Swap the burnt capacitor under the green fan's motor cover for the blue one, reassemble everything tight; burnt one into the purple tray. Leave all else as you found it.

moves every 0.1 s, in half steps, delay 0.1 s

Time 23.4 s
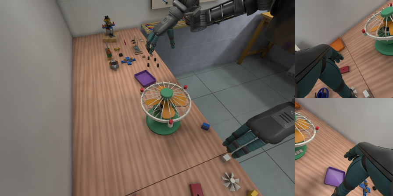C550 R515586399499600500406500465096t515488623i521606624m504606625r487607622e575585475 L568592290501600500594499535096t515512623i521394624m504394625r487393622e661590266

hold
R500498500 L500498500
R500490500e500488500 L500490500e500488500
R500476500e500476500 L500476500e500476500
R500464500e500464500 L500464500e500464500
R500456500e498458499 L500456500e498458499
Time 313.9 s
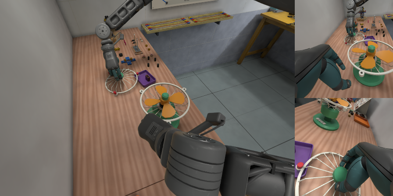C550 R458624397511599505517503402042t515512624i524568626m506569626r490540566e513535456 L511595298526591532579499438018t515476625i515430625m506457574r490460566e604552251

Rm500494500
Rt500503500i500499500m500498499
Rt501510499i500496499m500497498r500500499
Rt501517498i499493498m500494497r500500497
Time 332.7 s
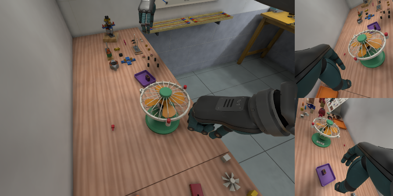C550 R500572424500600501469500405056t514512625i524582625m507582626r490540566e566491504 L536575287501600499581499441018t515477625i515430625m506457574r490460566e634522232

hold
L500500500
hold
hold
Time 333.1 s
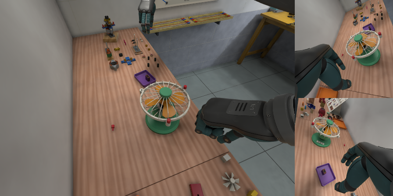C550 R499572424499600501469501405056t514512625i524582625m507582626r490540566e566491504 L537574286501600500579499439018t515477625i515430625m506457574r490460566e635520231

Rt501497500i499503501m499495498
Rt500490501i496511501m498481489
Rt500482500i494518500m499468472
Rt500480498i494519497m500468460
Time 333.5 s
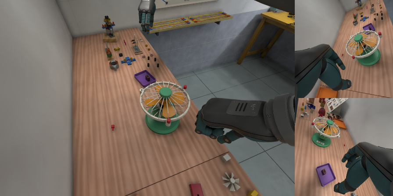C550 R500572424499600501469501405059t515506625i522590627m505570619r490540566e566491504 L537574285502600500579499439018t515477625i515430625m506457574r490460566e635520231

Rt501486497i495512497m503481462
hold
Rm500497492
Rm500500496
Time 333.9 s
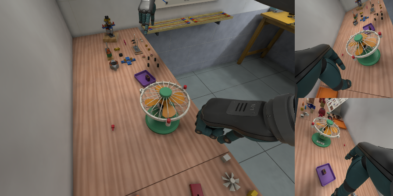C550 R500572424499600501469501405070t515489623i516602625m506544577r490540566e566491504 L537574285502600500579499439018t515477625i515430625m506457574r490460566e635520231

Rm500500498
hold
R497506492498502499500t499517502i499489501
R489516474497508496500t499518502i499488501
R479530453496516491500t500517501i500489500
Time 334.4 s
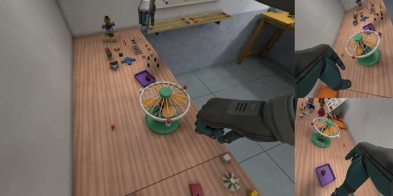C550 R499573423500600500468500405060t515496624i515597626m506544575r490540566e565491504 L537574286502600500579499439018t515477625i515430625m506457574r490460566e635520231

R468542432494522486500t500512500i500491499
R463552415493526483500t500512500i500490500
R457556405491530482500t500513500i500488500
R457558401489532483500t500511500i500488500
